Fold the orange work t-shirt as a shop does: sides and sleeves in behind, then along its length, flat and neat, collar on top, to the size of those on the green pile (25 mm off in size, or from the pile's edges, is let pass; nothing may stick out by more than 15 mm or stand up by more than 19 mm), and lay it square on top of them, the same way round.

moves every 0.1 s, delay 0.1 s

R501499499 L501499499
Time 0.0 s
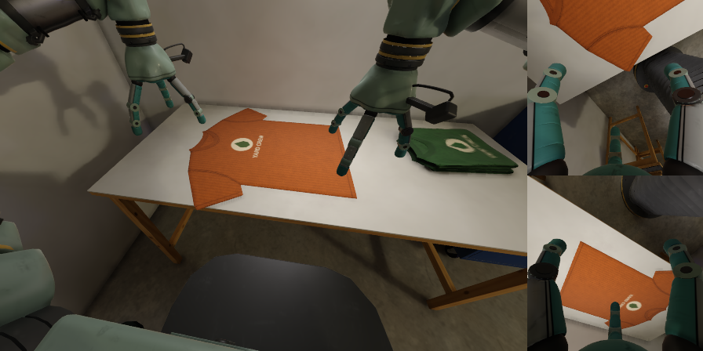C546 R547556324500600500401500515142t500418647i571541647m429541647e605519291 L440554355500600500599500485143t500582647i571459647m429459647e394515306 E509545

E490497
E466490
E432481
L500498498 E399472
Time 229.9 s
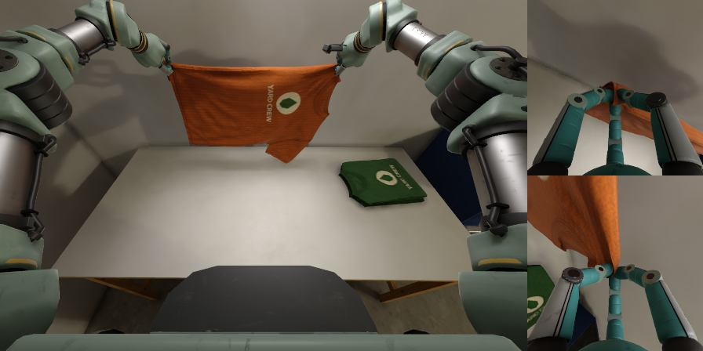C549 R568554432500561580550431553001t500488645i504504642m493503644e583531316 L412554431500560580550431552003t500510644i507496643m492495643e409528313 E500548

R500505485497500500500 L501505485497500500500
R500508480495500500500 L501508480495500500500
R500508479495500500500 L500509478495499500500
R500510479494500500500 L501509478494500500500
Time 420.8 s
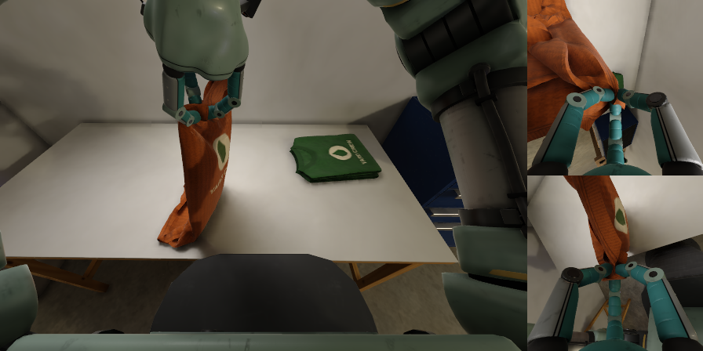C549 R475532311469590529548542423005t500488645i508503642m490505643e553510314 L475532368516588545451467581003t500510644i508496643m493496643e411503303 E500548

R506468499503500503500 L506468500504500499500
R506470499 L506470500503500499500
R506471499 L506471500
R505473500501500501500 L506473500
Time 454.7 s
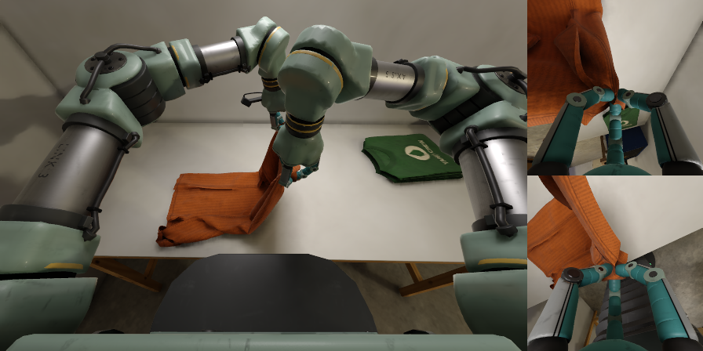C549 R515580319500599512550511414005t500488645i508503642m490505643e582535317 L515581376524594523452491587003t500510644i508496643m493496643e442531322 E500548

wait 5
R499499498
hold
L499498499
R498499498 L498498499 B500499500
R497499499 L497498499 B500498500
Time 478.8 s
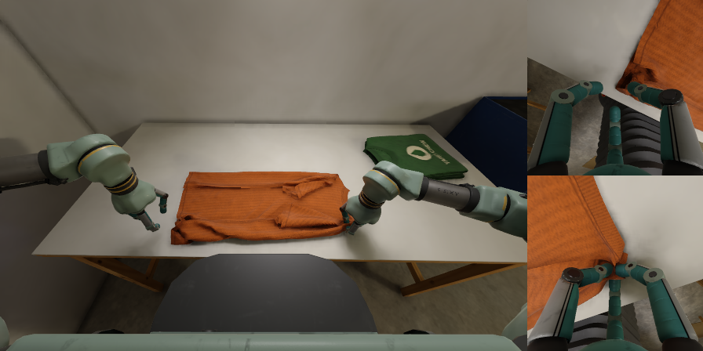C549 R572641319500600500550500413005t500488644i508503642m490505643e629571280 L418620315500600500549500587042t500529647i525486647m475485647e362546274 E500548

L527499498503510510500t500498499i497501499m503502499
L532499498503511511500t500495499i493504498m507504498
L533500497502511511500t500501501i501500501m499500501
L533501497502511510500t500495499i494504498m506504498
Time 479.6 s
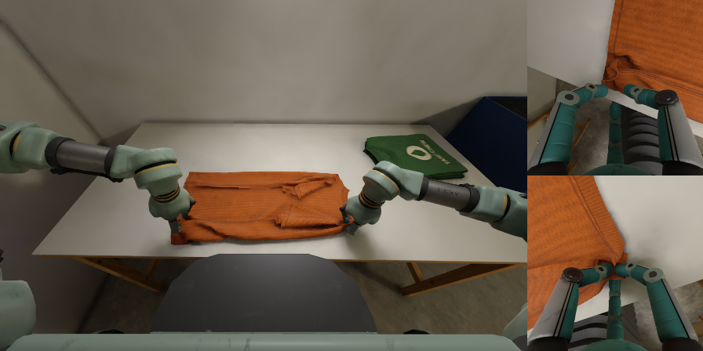C549 R572641319500600500550500413005t500488644i508503642m490505643e629571279 L436621314478597507567509574026t500522646i517490646m483490646e381540299 E500548

L519506497502511511500t500502501i502499501m498499501
L515508497502511510500t500499500i498501500m502501500
L511514496502511510500t500500501i502499501m498499501
L508521496502510510500t500497499i497502499m503502499
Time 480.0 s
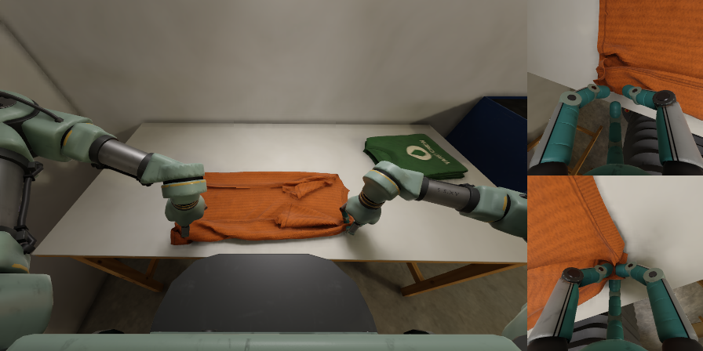C549 R571641319500600500550500413005t500488644i508503642m490505643e629571279 L442623313468594513574516566019t500519645i514492645m486492645e395539310 E500548

L506527497502507507500t500494498i493504497m507504497
L504529498501504504500t500500501i502498501m498498501
L501527499
L499525499
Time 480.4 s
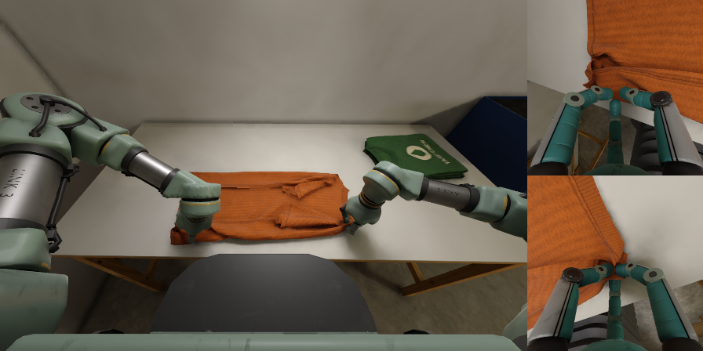C549 R571642319500600500550500413005t500488644i508503642m490505643e629571279 L443632313461591517577521560014t500517645i512493645m488493645e406544316 E500548

L498521500
L496518501
L492512503
L487506505
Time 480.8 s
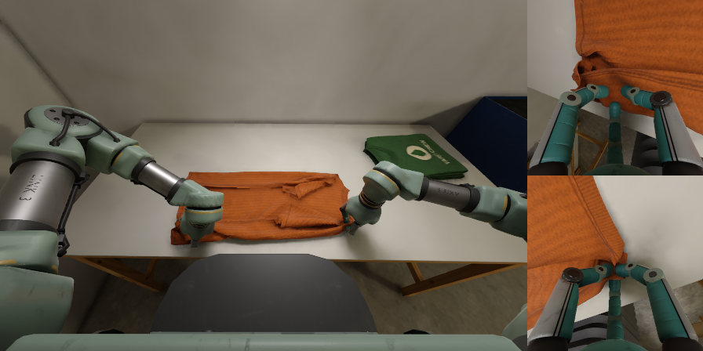C549 R571641319500600500550500413005t500488644i508503642m490505643e629571279 L443639313461591517577522560021t500519647i516490646m484490646e407550317 E500548

L483502506
L482500507
L482499508
L482499508
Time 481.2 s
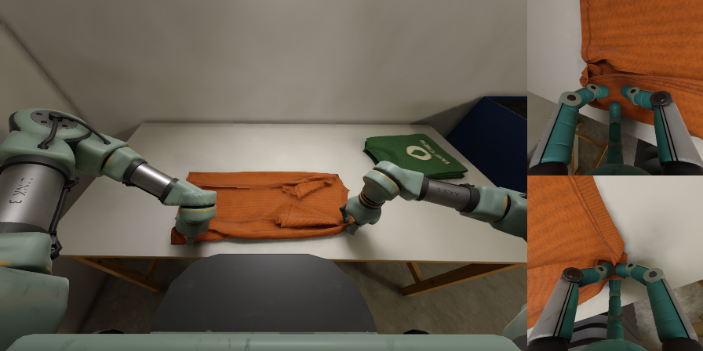C549 R571641319500600500550500413005t500488644i508503642m490505643e629571279 L438640315461591517577521560022t500519647i516490646m484490646e403550315 E500548

L482499508
L482499507
L482499507
L482499508
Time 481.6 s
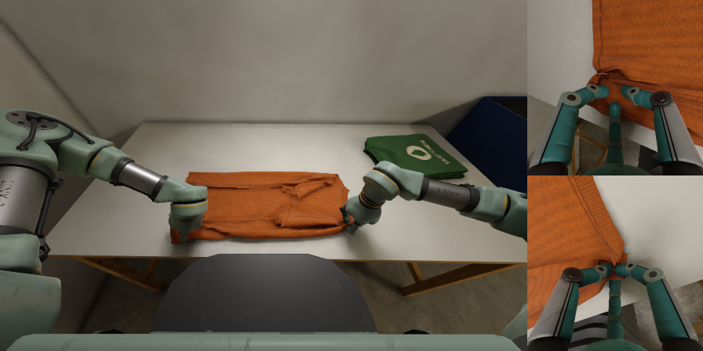C549 R571641319500600500550500413005t500488644i508503642m490505643e629571279 L432640318462591517577521560022t500519647i516490646m484490646e397549312 E500548

L481499508
L482499508
L482499507
L482499507
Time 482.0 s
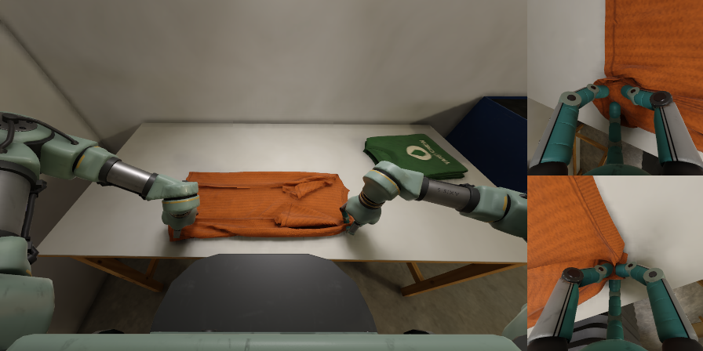C549 R571641319500600500550500413005t500488644i508503642m490505643e629571279 L427640321462591517577521560022t500519647i516490646m484490646e392548308 E500548

L482499508
L482499508
L482499508t500501499
L482499507
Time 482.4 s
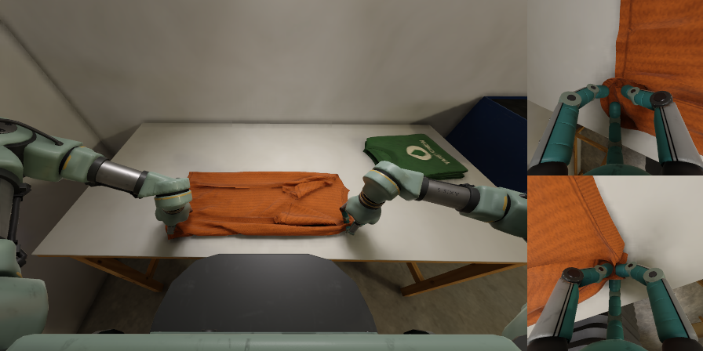C549 R571641319500600500550500413005t500488644i508503642m490505643e629571279 L421640324462591517577521560022t500519647i516490646m484490646e387547305 E500548

L481499507
L482500507
L482499508t500499500i498502499m502502499e492497492
L483498508t500495498i493504497m506504497e493495493
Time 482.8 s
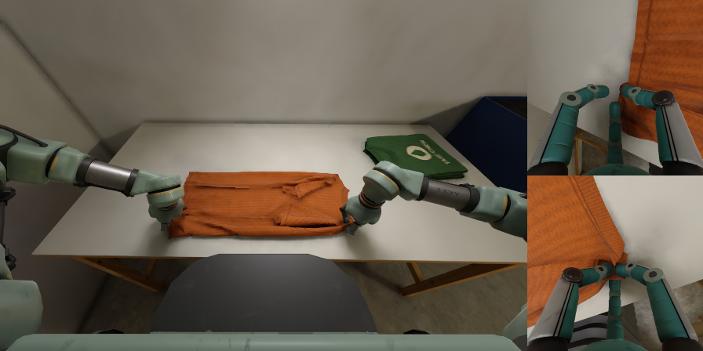C549 R571641319500600500550500413005t500488644i508503642m490505643e629571279 L415641327462591517577521560022t500520646i516490646m484490646e383546301 E500548

L486489506t500494498i492505496m508505496e493491492
L489480503t500501501i502499501m498499501e490490489
L491472502e486490485
L492469502e487489485
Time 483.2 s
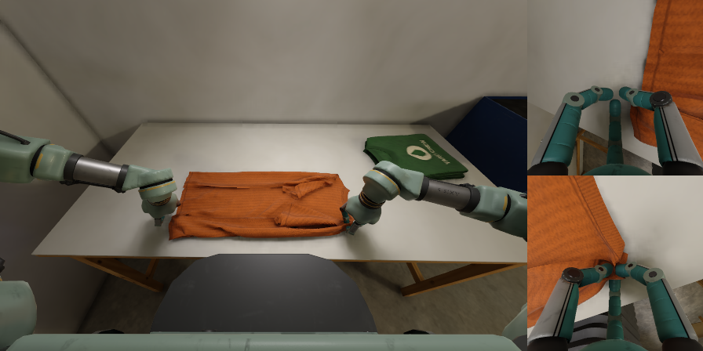C549 R572641318500600500550500413005t500488644i508503642m490505643e629571279 L411637329462591517577521560014t500517645i512493645m488493644e380543298 E500548

L492468501
L493470501
L495478501
hold
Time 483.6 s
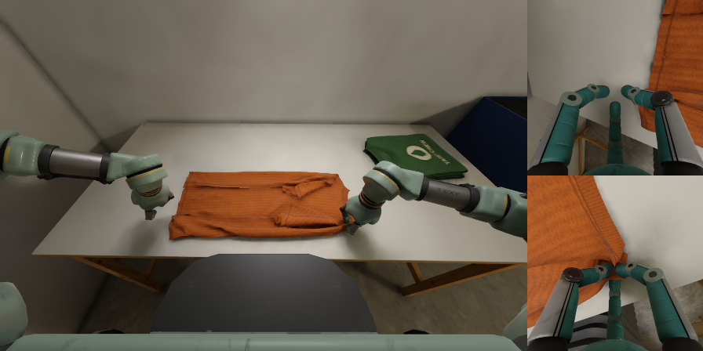C549 R572641319500600500550500413005t500488644i508503642m490505643e629571279 L408627330462591518577521560021t500519646i516491646m484491646e376539293 E500548

hold
hold
hold
L504499495500497497500t500502500i503499500m497499500
L509499491499493493500t500504500i504498500m496497500
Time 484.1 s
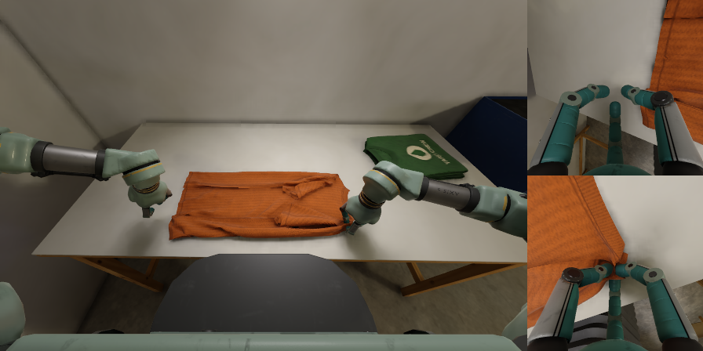C549 R572641319500600500550500413005t500488644i508503642m490505643e629571279 L407626330462591517577521560021t500519646i516491646m484491646e375537292 E500548

L513499487498490490500
L515500485498489489500t500504500i504498500m496498500
L516502484498489489500t500503500i503498500m497498500
L517503484498490489500t500504500i504497500m496498500
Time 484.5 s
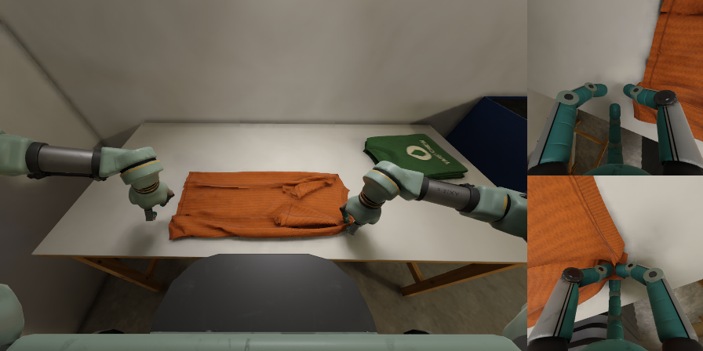C549 R571641319500600500550500413005t500488644i508503642m490505643e629571279 L411626327468594513573516566030t500523646i519489646m480488646e374539290 E500548

L516504484497490489500
L516505485497489489500t500504500i504498500m496498500
L516506487498489489500t500503500
L516508488498489489500
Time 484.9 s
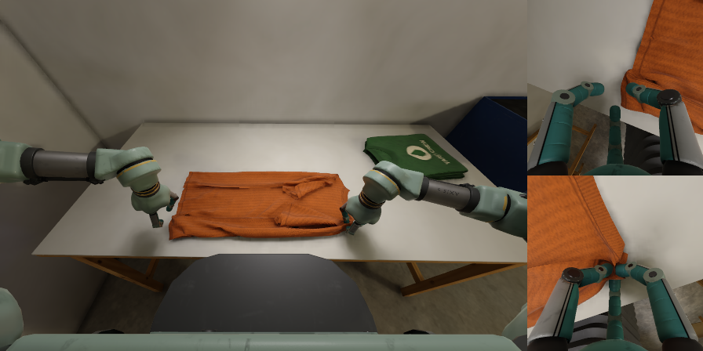C549 R572641319500600500550500413005t500488644i508503642m490505643e629571279 L417627322479598507566509574039t500527646i523486646m476486646e371542288 E500548

L516509490498489489500
L515512491497489489500
L513515493498490489500
L511518494498490490500
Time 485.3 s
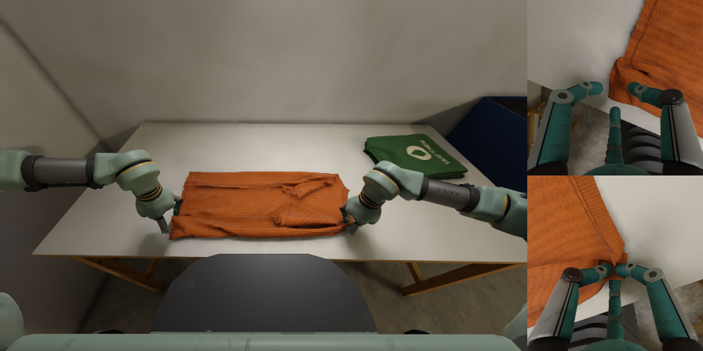C549 R572641319500600500550500413005t500488644i508503642m490505643e629571279 L423631318491600502557503582043t500529646i525486646m475485646e370547286 E500548

L507519496499493493500
L504518497499496496500
L501517498
L501515500
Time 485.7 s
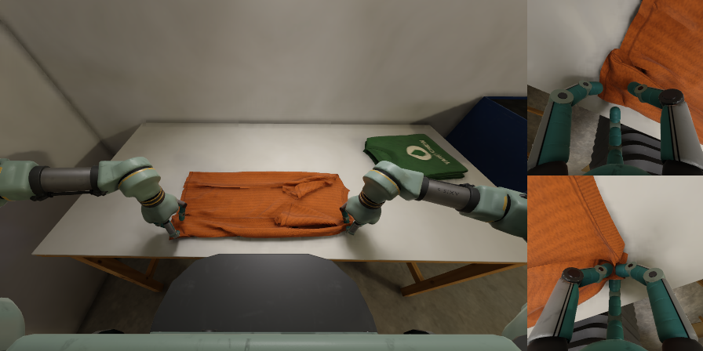C549 R572641319500600500550500413005t500488644i508503642m490505643e629571279 L426637317500600500550500587043t500529646i525486646m475485646e369552285 E500548

L500510503
L499505506
L499501509
L498499510
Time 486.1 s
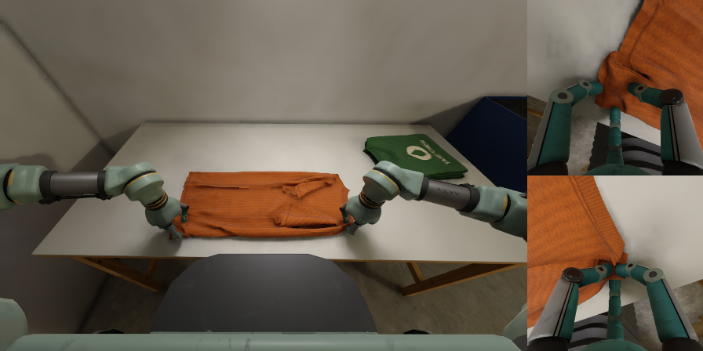C549 R572641319500600500550500413005t500488644i508503642m490505643e629571279 L426641318500600500550500587043t500529646i525486646m475485646e369555286 E500548

L498499511
L498499511t500501500
L498499511
L499499511
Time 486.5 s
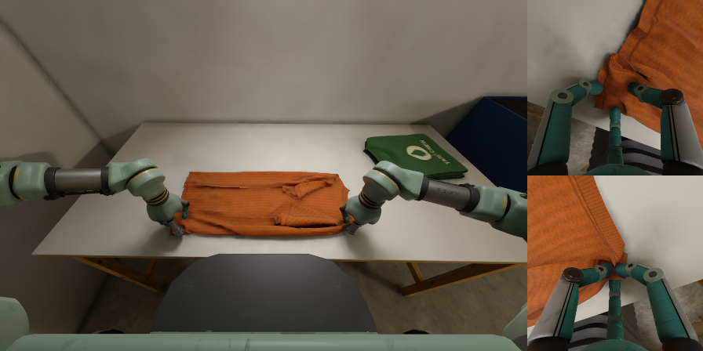C549 R572641319500600500550500413005t500488644i508503642m490505643e629571279 L425641322500600500550500587043t500529646i525486646m475485646e370554287 E500548

L499499511
L499498510
L499493508t500501501
L499487504e501491503
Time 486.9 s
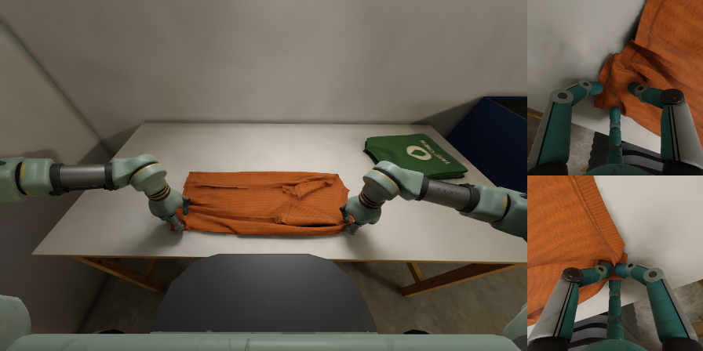C549 R572641319500600500550500413005t500488644i508503642m490505643e629571279 L425641325500600500550500587043t500529646i525486646m475485646e371554289 E500548

L499481502
L499479500t500499500
L499480497
L499483493
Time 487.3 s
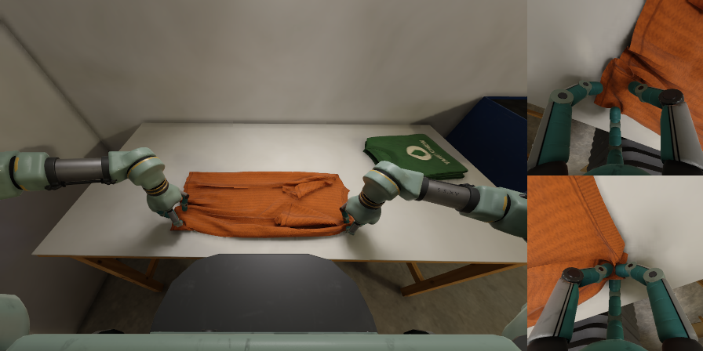C549 R572641319500600500550500413005t500488644i508503642m490505643e629571279 L424637327500600500550500587044t500530647i525486646m475485646e371551289 E500548

L498486487
L497488482
L496491478
L496494478
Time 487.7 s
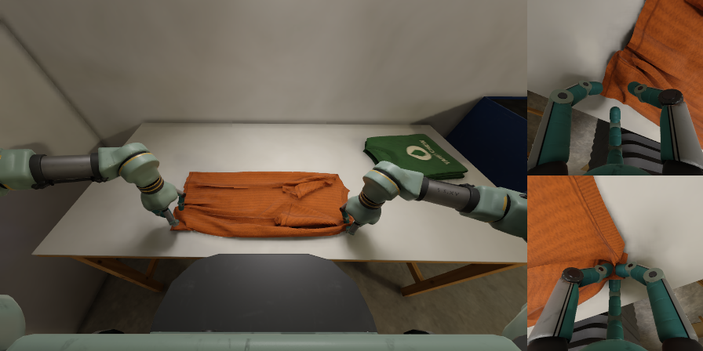C549 R572642319500600500550500413005t500488644i508503642m490505643e629571279 L424632324500600500550500587043t500529647i525486646m475485646e369549286 E500548

L497497484
L499498491
hold
hold
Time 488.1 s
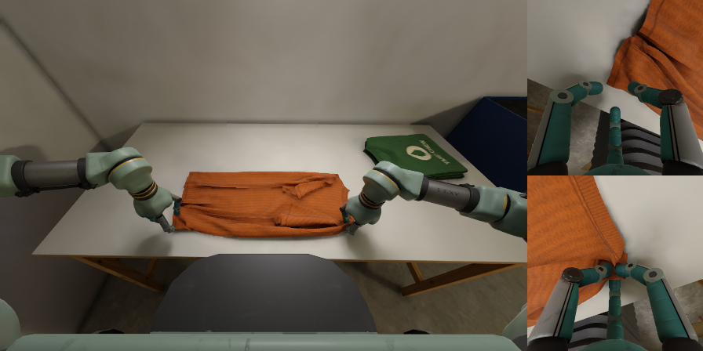C548 R572641319500600500550500413005t500488644i508503642m490505643e629571280 L423631319500600500550500587043t500529647i525486646m475485646e367549282 E500548

hold
L499501503
L499504507
L498507511
L499509512
